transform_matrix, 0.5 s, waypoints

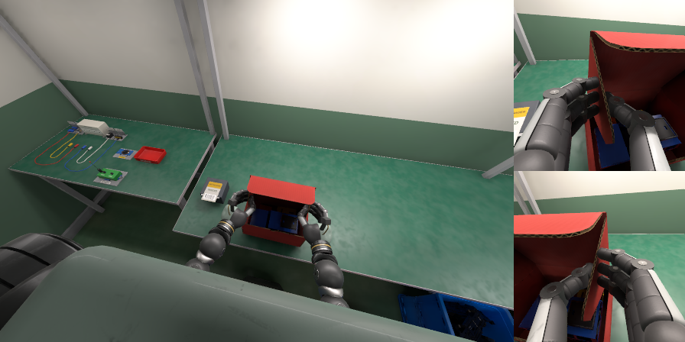R 449 -121 982, 96 17 -23, 17 -98 0, 0, tips 0 -14 145, 23 6 146, 0 4 146, -23 2 146. L 449 124 971, 94 -23 -26, -23 -97 1, 0, tips 0 11 145, 23 -8 146, 0 -7 147, -23 -6 146. Base. Head 12 52. Camera 122 16 1582, 60 13 -79, 21 -98 0
right matrix: 0.230 0.173 0.958 0.449 0.039 -0.985 0.168 -0.121 0.972 -0.002 -0.234 0.982; gripper: 0.000; thumb: 0.000 -0.014 0.145; index: 0.023 0.006 0.146; middle: 0.000 0.004 0.146; ring: -0.023 0.002 0.146
left matrix: 0.250 -0.234 0.940 0.449 -0.053 -0.972 -0.228 0.124 0.967 0.008 -0.256 0.971; gripper: 0.000; thumb: 0.000 0.011 0.145; index: 0.023 -0.008 0.146; middle: 0.000 -0.007 0.147; ring: -0.023 -0.006 0.146
base: 0.000 0.000 0.000
head: 0.214 0.908

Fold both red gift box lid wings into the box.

right matrix: 0.238 0.182 0.954 0.421 0.044 -0.983 0.176 -0.120 0.970 0.000 -0.242 0.936; thumb: 0.000 -0.004 0.141; index: 0.023 0.001 0.144; middle: 0.000 -0.003 0.144; ring: -0.023 -0.001 0.144
left matrix: 0.258 -0.243 0.935 0.419 -0.061 -0.970 -0.235 0.124 0.964 0.003 -0.265 0.926; thumb: 0.000 -0.001 0.140; index: 0.023 -0.001 0.143; middle: 0.000 0.002 0.143; ring: -0.023 -0.004 0.145
